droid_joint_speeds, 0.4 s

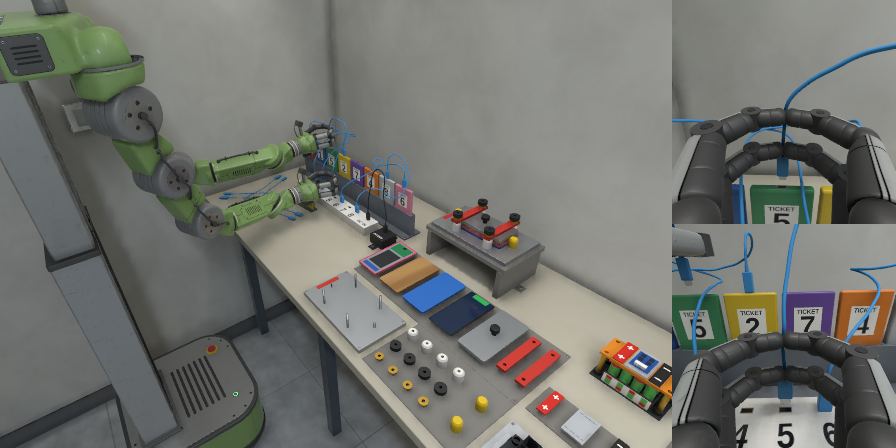R joints -26 16 -6 67 50 36 24, 693 -27 907, 100 -1 5, -1 -100 0, 0, tips 19 -7 131, 18 6 132, -18 7 132, -18 -7 132. L joints -13 14 11 68 65 18 14, 769 98 1032, 99 2 14, 2 -100 -1, 0, tips 18 7 131, 18 -6 131, -18 -8 131, -18 7 131. Torso joints 736. Base. Camera -10 -1135 1557, 45 71 -54, 83 -56 -5

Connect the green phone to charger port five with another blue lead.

[0.00, 0.06, -0.05, -0.12, -0.16, 0.07, 0.15, 1.00, 0.000, 0.000, 0.000, 0.000, 0.000, 0.000, 0.000, 0.000, 0.000, 0.000, 0.000, 0.000, 0.00, 0.09, -0.16, -0.01, -0.27, 0.04, 0.27, 1.00, 0.000, 0.000, 0.000, 0.000, 0.000, 0.000, 0.000, 0.000, 0.000, 0.000, 0.000, 0.000, 0.000, 0.000, 0.000, 0.000]
